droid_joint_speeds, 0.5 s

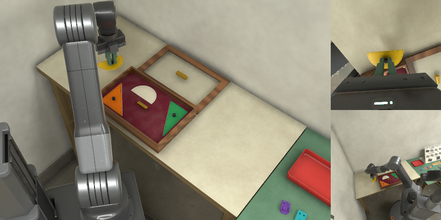R joints -84 45 72 1 65 -21, 180 554 82, -1 -2 -100, 96 26 -2, 10. Torso joints 370. Base. Camera 109 -518 1148, 16 59 -79, 97 -25 0

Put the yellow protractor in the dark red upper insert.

[0.15, -0.18, 0.31, -0.05, -0.12, -1.61, 1.00, 0.000, 0.000, 0.000, 0.000]
